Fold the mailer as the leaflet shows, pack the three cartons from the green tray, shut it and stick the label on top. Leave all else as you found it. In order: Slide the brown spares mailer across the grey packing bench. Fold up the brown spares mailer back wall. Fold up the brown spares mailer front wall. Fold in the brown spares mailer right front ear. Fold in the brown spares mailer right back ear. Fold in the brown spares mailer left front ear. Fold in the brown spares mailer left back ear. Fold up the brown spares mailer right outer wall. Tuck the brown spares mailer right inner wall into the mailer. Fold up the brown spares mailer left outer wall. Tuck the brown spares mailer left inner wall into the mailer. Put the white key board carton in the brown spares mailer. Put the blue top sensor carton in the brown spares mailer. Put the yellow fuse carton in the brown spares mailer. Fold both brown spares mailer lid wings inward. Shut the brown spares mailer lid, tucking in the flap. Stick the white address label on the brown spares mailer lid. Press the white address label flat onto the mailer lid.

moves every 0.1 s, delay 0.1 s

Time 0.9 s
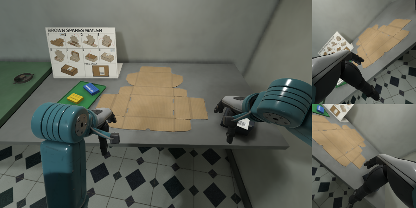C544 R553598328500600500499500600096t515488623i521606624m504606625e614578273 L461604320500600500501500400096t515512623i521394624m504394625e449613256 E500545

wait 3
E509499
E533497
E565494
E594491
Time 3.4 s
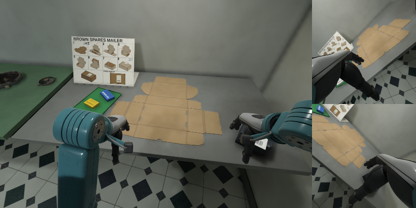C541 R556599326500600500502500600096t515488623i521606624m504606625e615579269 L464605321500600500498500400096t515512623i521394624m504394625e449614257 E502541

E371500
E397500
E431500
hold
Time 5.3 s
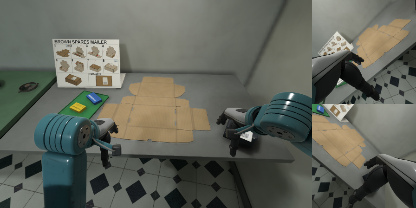C541 R571599315500600500519500598096t515488623i521606624m504606625e619579249 L479605326500600500481500402096t515512623i521394624m504394625e454614265 E511541

E652500
E637500
E614500
E585500
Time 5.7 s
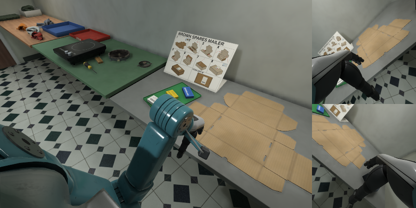C541 R606599259500600500572500569096t515488623i521606624m504606625e607579176 L538605320500600500428500431096t515512623i521394624m504394625e482614286 E547541

E552500
hold
hold
hold
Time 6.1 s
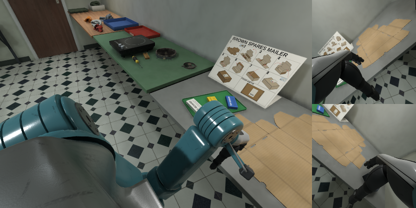C541 R609599240500600500583500555096t515488623i521606624m504606625e596579158 L553605312500600500416500445096t515512623i521394624m504394625e492614288 E557541

hold
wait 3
B505503500
B516510499
B530517498
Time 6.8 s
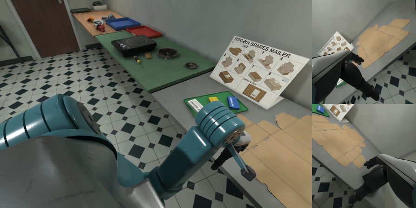C541 R609599239500600500584500555096t515488623i521606624m504606625e596579159 L553605312500600500416500445096t515512623i521394624m504394625e492614289 E557541

B541523497
B547527497
B549529497
B546527497
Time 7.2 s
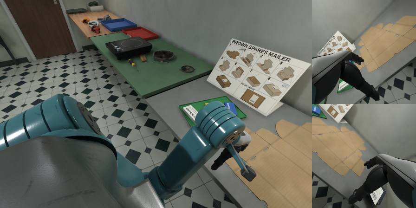C541 R609599239500600500584500555096t515488623i521606624m504606625e596579161 L553605312500600500416500445096t515512623i521394624m504394625e493614291 E557541

B540523498
B530517498
B518510499
hold
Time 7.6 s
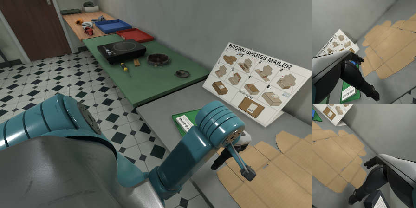C541 R609600239500600500584500555096t515488623i521606624m504606625e595579158 L553605312500600500416500445096t515512623i521394624m504394625e492614288 E557541

hold
hold
hold
hold
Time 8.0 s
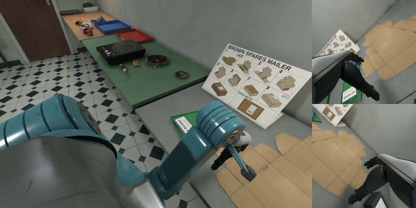C541 R609599239500600500584500555096t515488623i521606624m504606625e595579158 L553605312500600500416500445096t515512623i521394624m504394625e492614288 E557541

hold
hold
E495500
E477501
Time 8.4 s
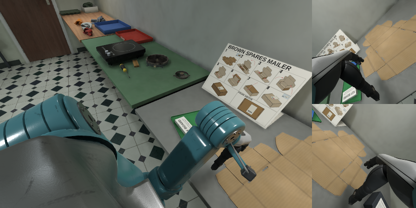C541 R609599239500600500583500555096t515488623i521606624m504606625e595579158 L553605312500600500416500445096t515512623i521394624m504394625e492614288 E557541

E446503
E412505
E384507
E367508
